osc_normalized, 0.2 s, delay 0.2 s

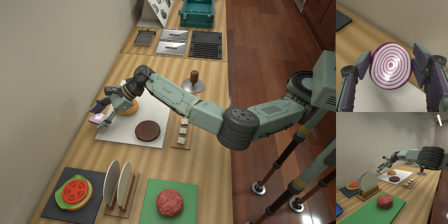R 896 326 83, 58 58 -57, 76 -64 12, 65. Base. Camera 422 703 729, 29 -60 -75, -91 -42 -1

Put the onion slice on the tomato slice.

[-0.063, 0.182, 0.005, -0.006, 0.000, 0.216, -0.08, 0.000, 0.000, 0.000]
